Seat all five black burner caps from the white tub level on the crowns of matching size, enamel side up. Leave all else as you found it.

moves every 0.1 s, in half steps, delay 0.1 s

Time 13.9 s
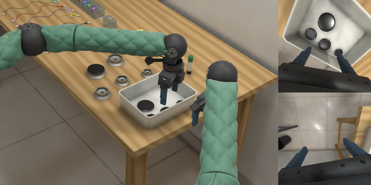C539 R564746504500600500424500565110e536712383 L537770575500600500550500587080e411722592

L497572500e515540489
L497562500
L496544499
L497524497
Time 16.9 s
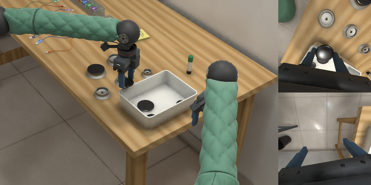C539 R564746505500600500424500565110e536712383 L495766592500600501550499586053e371722620

L409524536
L435536524
L461540514e477524509
L481532507e492520503
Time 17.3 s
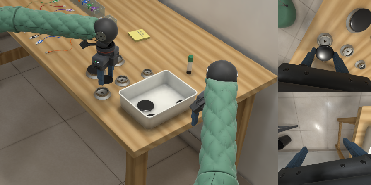C539 R564745505500600500424500565110e536712383 L477771599500600500550499586053e354726627

L490520502e503512500
L494512500e510512498
L496504499
L497500500
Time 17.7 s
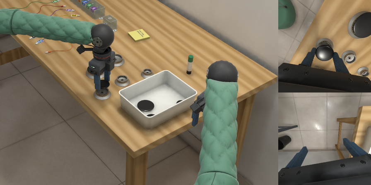C539 R564746505500600500424500565110e536712383 L475777600500600501550500586053e351728628

L497500500
hold
hold
R497496500
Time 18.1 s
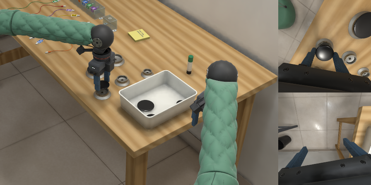C539 R564746505500600500424500565110e536712383 L475778600500600500550500586053e351728628

hold
L497504500
L496516499
L496524499
L497522500
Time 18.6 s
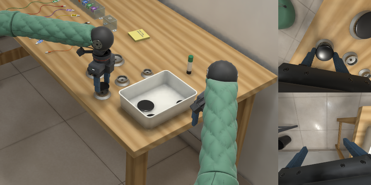C539 R564746505500600500424500565110e536712383 L475780600500600500550500586053e351729628

L497516500
L498510499
L498506499
L497504500
